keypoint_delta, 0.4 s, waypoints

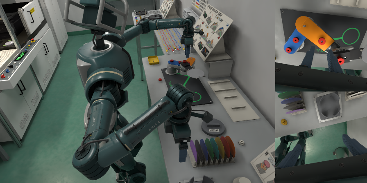R 90 574 451, 1 100 0, 8 0 -100, 110. L 269 624 1202, -1 100 -1, -4 -1 -100, 34. Base. Camera 837, -5 60 80, 100 9 0

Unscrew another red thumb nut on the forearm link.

R500500501499499500501499500 L507510498497501502507500501 B500500500
